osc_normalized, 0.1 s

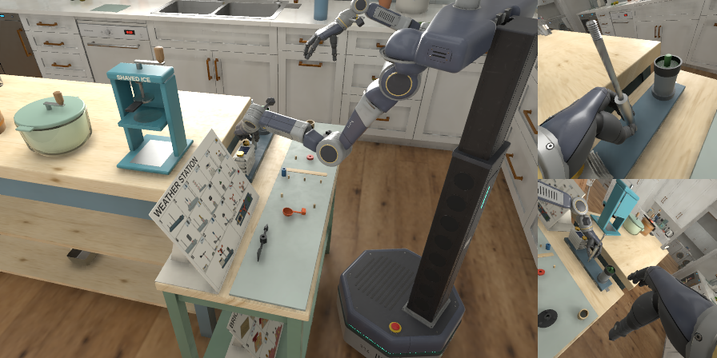R 584 -117 1118, 10 14 -98, 57 80 17, 96, tips 15 -12 123, 21 106 124, 4 106 125, -13 107 122, -28 104 102. L 637 231 874, 2 -42 -91, -100 1 -3, 12, tips 15 -34 124, 24 -61 125, 6 -61 125, -10 -43 56, -22 -42 51. Base. Camera -356 1167 1705, 56 -57 -61, -73 -69 -2

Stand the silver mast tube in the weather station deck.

[0.000, 0.000, 0.000, 0.000, 0.000, 0.000, -1.00, 0.000, 0.000, 0.000, 0.000, 0.000, 0.000, 0.000, 0.000, 0.000, 0.000, 0.000, 0.000, 0.000, 0.000, 0.000, -0.001, 0.000, 0.003, 0.000, 0.000, 0.000, 0.81, 0.003, 0.055, 0.014, 0.009, -0.035, 0.013, 0.000, -0.012, 0.005, 0.000, 0.000, 0.000, 0.000, 0.000, 0.000, 0.000, 0.000, 0.000]
